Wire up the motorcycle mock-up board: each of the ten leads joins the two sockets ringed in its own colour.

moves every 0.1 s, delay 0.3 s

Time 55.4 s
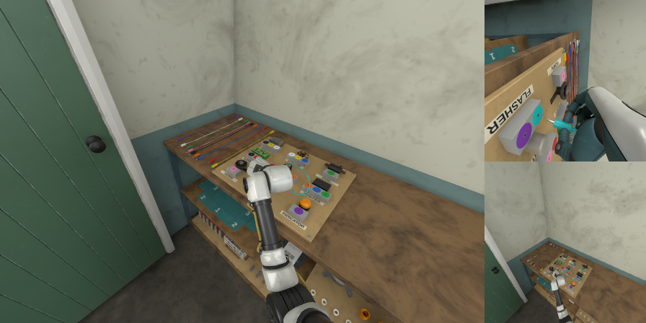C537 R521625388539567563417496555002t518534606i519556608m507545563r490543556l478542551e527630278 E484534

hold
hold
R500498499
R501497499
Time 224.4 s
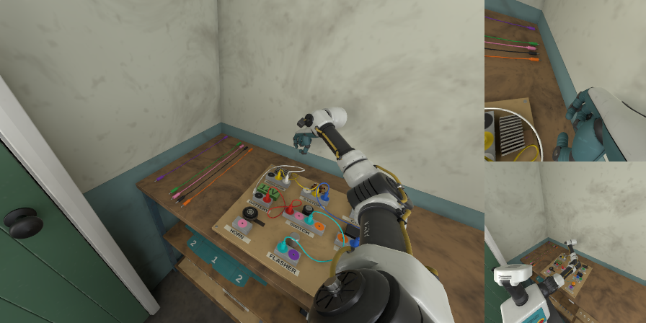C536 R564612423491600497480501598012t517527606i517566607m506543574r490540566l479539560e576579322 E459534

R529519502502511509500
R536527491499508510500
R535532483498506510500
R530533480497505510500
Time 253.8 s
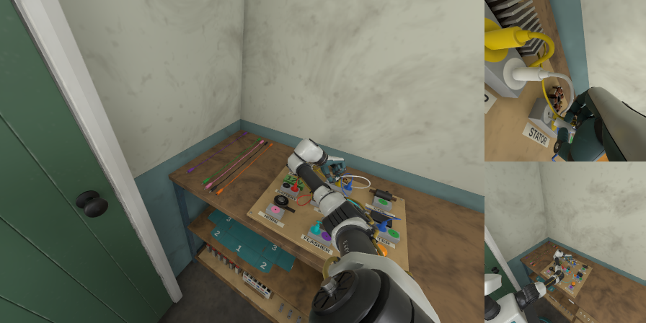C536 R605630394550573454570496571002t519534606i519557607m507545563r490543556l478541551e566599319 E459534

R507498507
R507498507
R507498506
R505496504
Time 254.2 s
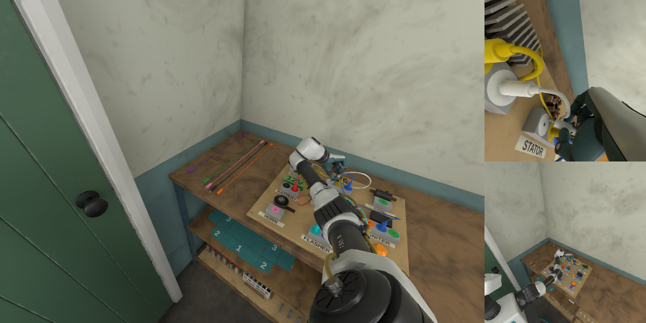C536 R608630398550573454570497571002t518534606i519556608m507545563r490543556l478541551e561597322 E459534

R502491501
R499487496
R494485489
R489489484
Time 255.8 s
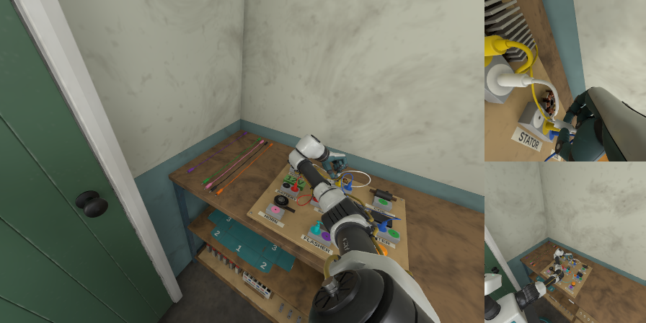C536 R605626395551573455569496572002t517534606i519556608m507545563r490543556l478541551e568597318 E459534

R501507502t501508496i501492496
R500506498t501506497i501494497
R500502497501500500500
R497499494
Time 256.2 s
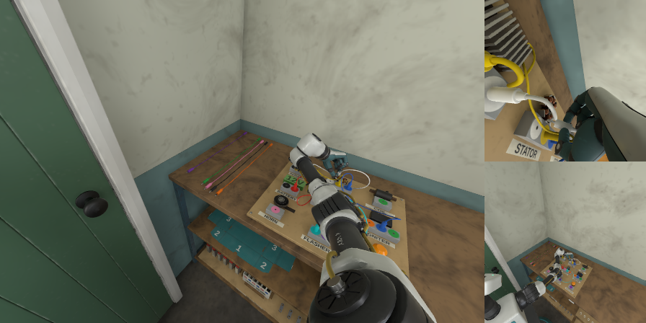C536 R608628399551573454570496571001t517534606i519556608m507545563r490543556l478541551e561596322 E459534

R494498490
R493497489
R492497488
R492498488
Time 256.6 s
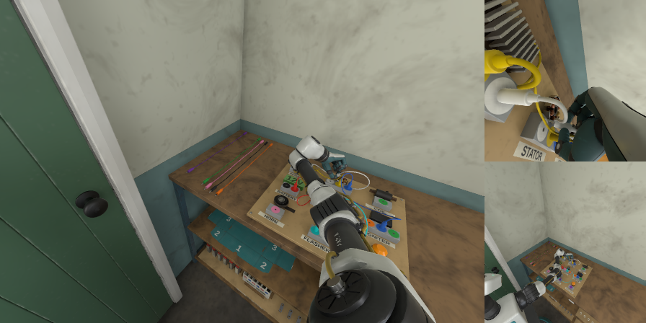C536 R607630398551573454570496571002t518534606i518556608m507545563r490543556l478541551e563598321 E459534

R493498489
R493498489
R492498489
R492498489
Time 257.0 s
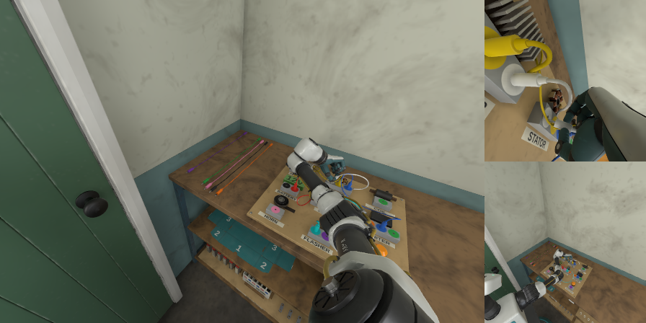C536 R604630394551573455570496571002t518534606i518556608m507545563r490543556l478541551e569599317 E459534

R493497490
R495493493
R499488497
R505486504
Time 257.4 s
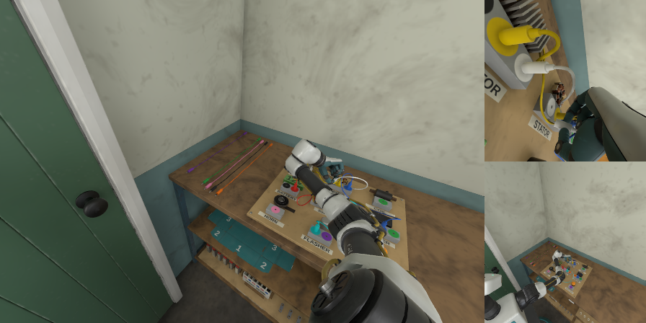C536 R600629389551573455570496571002t518534606i518556608m507545563r490543556l478541551e573599314 E459534

R510487510
R512495513
R512502511500499500500t501507497i501493496
R507503506
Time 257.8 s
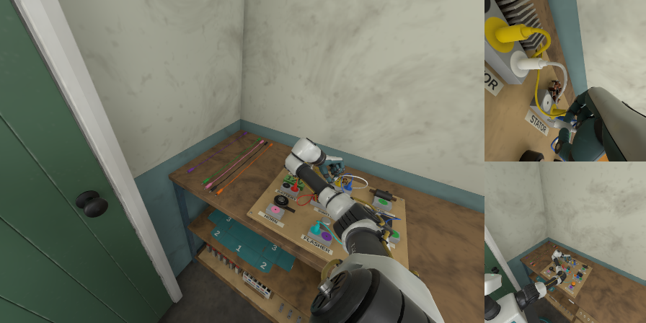C536 R601625391551573454570496571002t518534606i518556608m507545563r490543556l478541551e572597316 E459534

R502500501500499499500t501506497i501494497
R500498498
hold
R501498497
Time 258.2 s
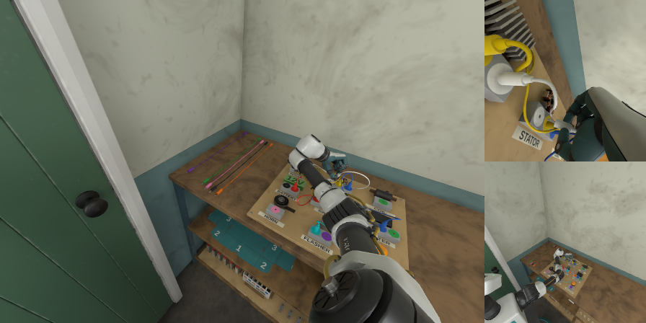C536 R605626395551573454570497572002t518534606i519556608m507545563r490543556l478541551e568597318 E459534

R505503496501501500500
R509509495
R507510496
R502507498
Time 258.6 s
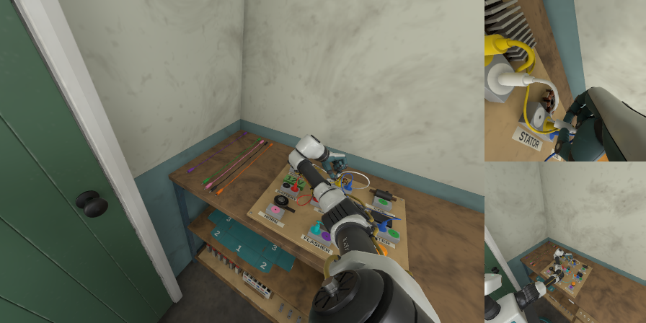C536 R606627395551573455569496572002t518534606i518556608m507545563r490543556l478541551e569597318 E459534

R500504498t500507497i501492496
Rt501509496i502491495
R500501498t500510495i502490494
R498501498t500512495i502488494
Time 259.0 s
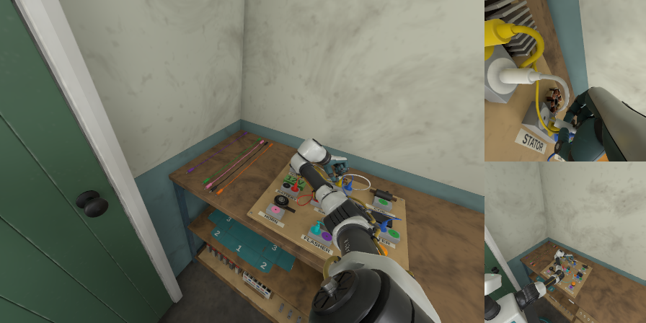C536 R608630394551573455570495571001t518534606i519556608m507545563r490543556l478541551e569598318 E459534

R497500498t501513494i503487493
R496500499
R496500499t501514493
R496500499t502514493
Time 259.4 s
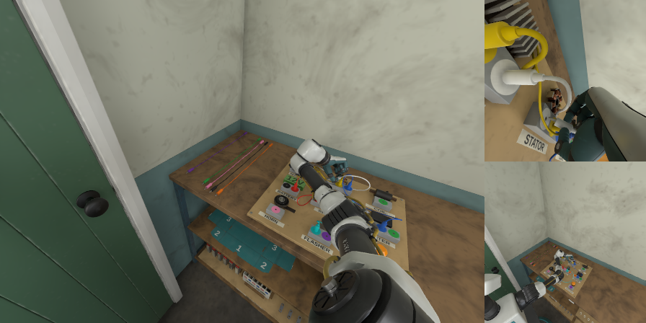C536 R607630395551573455570495571001t518535605i521556608m507545563r490543556l478541551e568598318 E459534

R495500498
R495500498
R495500499
R495499499t502512494i503488493
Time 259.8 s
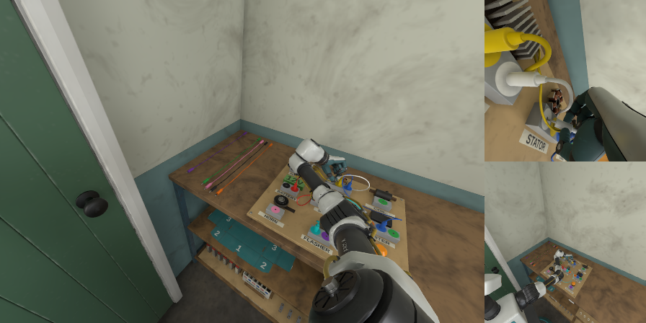C536 R606630395551573455570495571001t517535606i519556608m507545563r490543556l478541551e567599318 E459534

R495498499t502513493i503487492
R495499499
R495499500
R495500502
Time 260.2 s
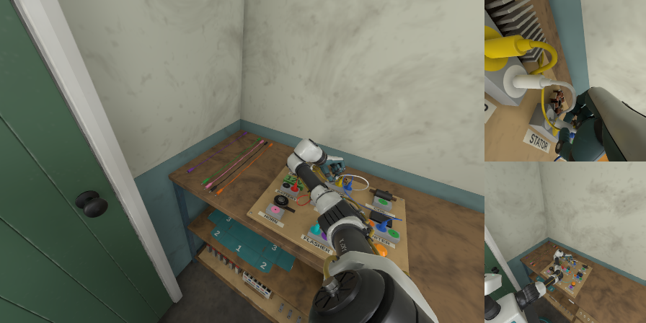C536 R604630395551573455570495571001t518535606i518556608m507545563r490543556l478541551e565599319 E459534

R495500503
R495500503
R495501504
R496501504
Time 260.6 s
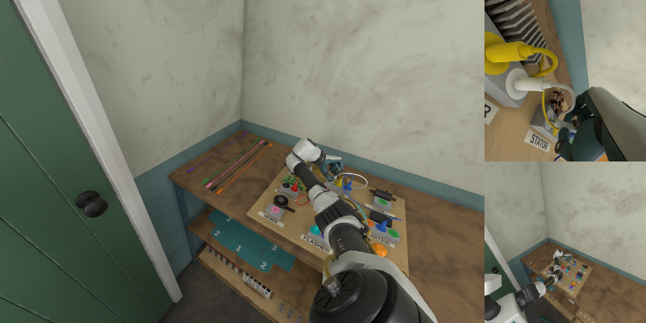C536 R603630396551573455570495571001t518535606i518557608m507545563r490543556l478541551e562599320 E459534

R496501502
hold
hold
hold
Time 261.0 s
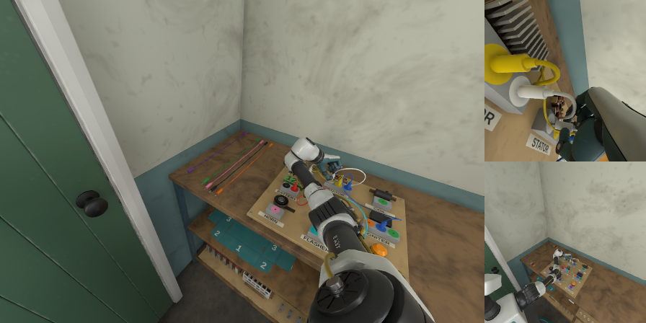C536 R603630398551573454570495571001t516535606i518557608m507545563r490543556l478541551e560599322 E459534

R499494499
R500489498
R503487497
R505489496t502513494i503487492
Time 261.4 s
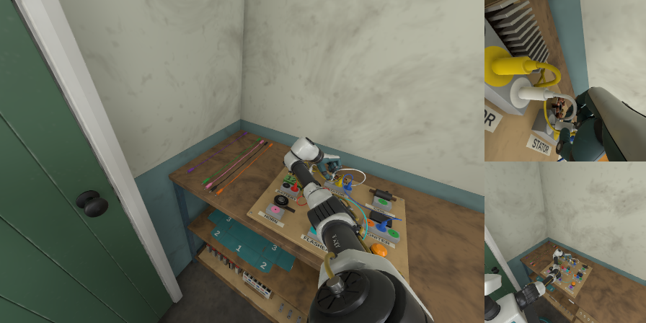C536 R603630398551573454570495571001t517535606i518557608m507545563r490543556l478541551e560599322 E459534

R504492496t501508496i502491495m500500499
Rt501507497i502492496
hold
Rt501507497i501492496
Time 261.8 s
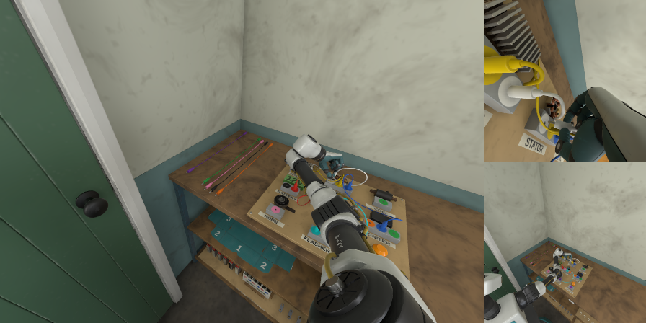C536 R604627397551573455570496571001t517535606i518556608m507545563r490543556l478541551e563598321 E459534

hold
hold
hold
R499501499
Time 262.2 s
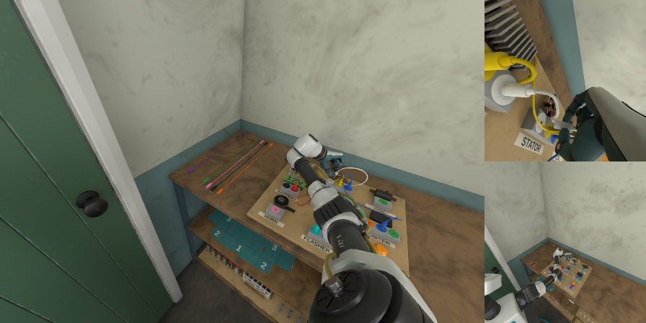C536 R604626397551573455570496571001t517534606i519556609m507545562r490543556l478541551e563598321 E459534

R499504500
R498505499
R498503498
R496500495
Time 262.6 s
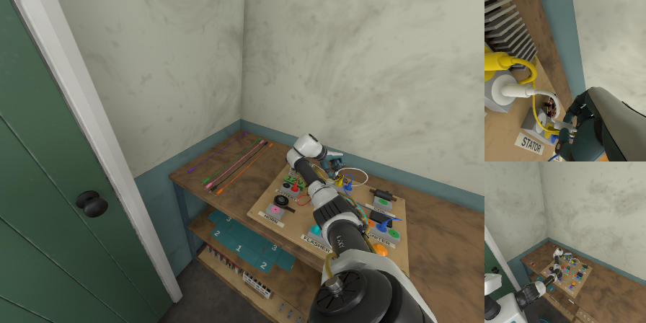C536 R604627397551573455570496571001t517534606i519556609m507545562r490543556l478541551e562598321 E459534

R493498491
R492498489
R493498490
R494498491
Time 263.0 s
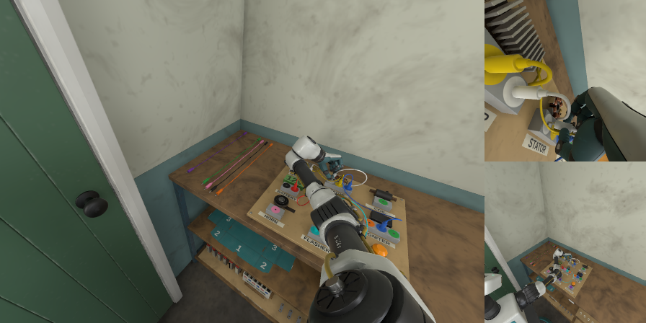C536 R603629397551573455570496571001t517534606i519556609m507545562r490543556l478541551e563599320 E459534

R495498492
R502497497
R509496503
R513495507
